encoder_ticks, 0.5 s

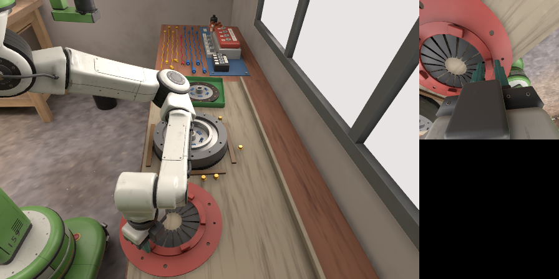R joints -32 70 105 118 -65 -87 -58, 615 -178 72, 0 0 -100, -53 -85 0, 25. Torso joints 545. Base. Camera 734 -451 696, 4 73 -68, 100 0 6
1686,2840,3246,3389,1311,1062,1393,25,545,0,0,2048

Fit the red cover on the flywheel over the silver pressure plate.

1683,2827,3263,3376,1331,1075,1400,25,546,0,0,2048
